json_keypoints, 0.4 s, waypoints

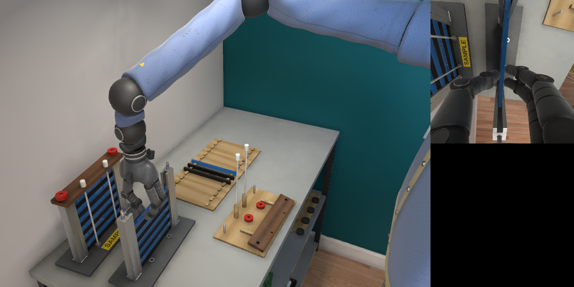R 796 8 189, -3 -1 -100, -100 -10 3, 7, tips 0 -16 176, 15 14 177, -15 14 177. Base. Camera 217 637 907, 41 -75 -52, -88 -47 -2
{"arm": {"points": [799.5, 9.0, 309.3, 809.9, 9.2, 189.0, 782.7, 6.6, 189.7], "thumb": [0.0, -15.7, 176.3], "index": [15.2, 14.3, 177.2], "middle": [-15.2, 14.0, 177.2]}, "base": [0.0, 0.0, 0.000]}

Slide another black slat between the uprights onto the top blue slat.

{"arm": {"points": [800.5, 9.0, 311.0, 814.5, 9.5, 190.6, 780.1, 6.2, 191.6], "thumb": [0.0, -19.4, 176.4], "index": [15.2, 17.7, 177.3], "middle": [-15.2, 18.2, 178.2]}}
